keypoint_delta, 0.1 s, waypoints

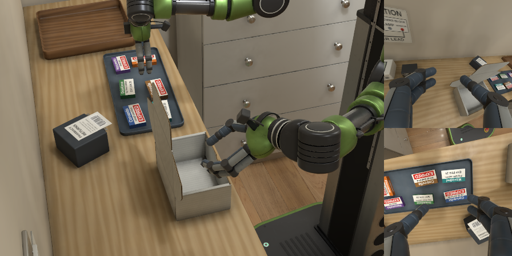R -161 925 1431, 0 100 0, 19 0 -98, 73, tips 0 -45 145, 12 45 146, -12 45 146. L 27 767 846, -84 52 16, 7 -17 98, 45, tips 0 32 145, 12 -30 147, -12 -30 147. Base. Camera 1114, -1 64 77, 100 2 0

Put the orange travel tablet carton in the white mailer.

R501500504498501504499500495t500500500i500500500m500500500 L501498504500501503499501494t500500500i500500500m500500500 B501501500
